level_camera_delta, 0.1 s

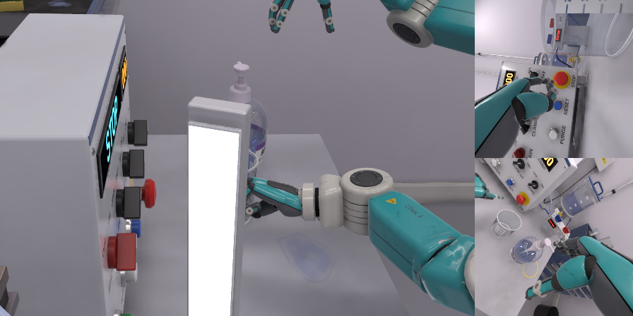R 101 217 766, 0 100 0, -100 0 -10, 63, tips 10 -8 81, 14 69 82, 3 70 83, -8 70 80, -19 69 68. L 8 396 548, -74 64 -20, 64 58 -51, 0, tips 22 -51 63, 18 -73 80, 3 -26 42, -7 -25 39, -14 -25 36. Camera 461, 2 49 87, 100 -4 0

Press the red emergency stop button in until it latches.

R499500500500500500500 L522496494500500500500i500500500m500500500r500500500l500500500
